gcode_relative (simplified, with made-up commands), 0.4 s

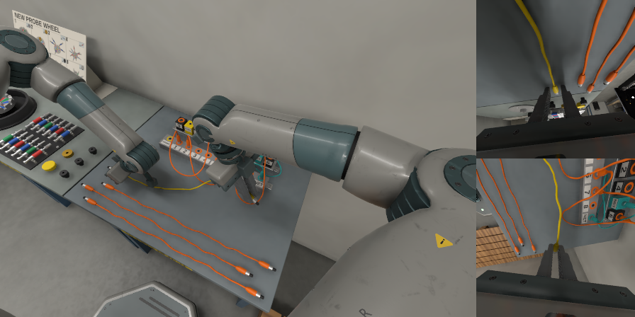R 539 -201 170, 7 -36 -93, 95 -26 17, 13. L 490 288 17, 0 71 -71, -100 0 0, 27. Base. Camera 263 -250 682, 58 20 -79, 42 -90 8

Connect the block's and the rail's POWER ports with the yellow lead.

T1 G91 G1 X0.0 Y0.0 Z0.0 A0.0 B0.0 C0.0 S0.0
T2 G91 G1 X0.0 Y0.2 Z-0.6 A0.1 B0.1 C0.6 S0.0
